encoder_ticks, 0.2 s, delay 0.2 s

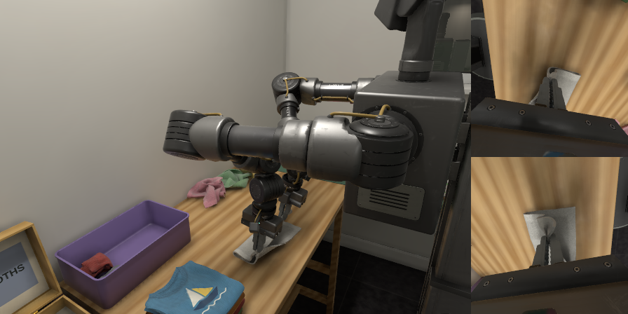R joints 93 -2 -123 121 -66 -24 122, 382 -60 66, 21 0 -98, -98 2 -21, 6. L joints 91 11 -123 128 -66 -26 112, 375 131 63, 14 0 -99, 99 -2 14, 4. Torso joints 759. Base. Camera -9 794 662, 52 -77 -37, -83 -55 -4
3106,2020,648,3430,1298,1773,3440,6,3084,2173,650,3500,1296,1754,3323,4,759,0,0,2048

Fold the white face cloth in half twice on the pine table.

3111,2021,650,3435,1295,1776,3444,6,3088,2173,651,3504,1296,1756,3326,5,757,0,0,2048
